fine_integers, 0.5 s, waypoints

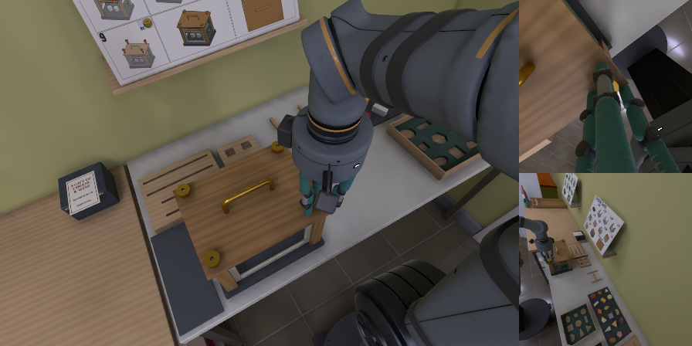R 375 100 211, -1 0 -100, 9 -100 0, 34. Base. Camera 191 273 670, 53 -19 -82, -46 -89 -9
37452,9959,21131,31376,1417,-135,3447,0,0,0

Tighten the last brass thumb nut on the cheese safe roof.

37443,9929,21143,25553,18456,-66,3449,0,4,0
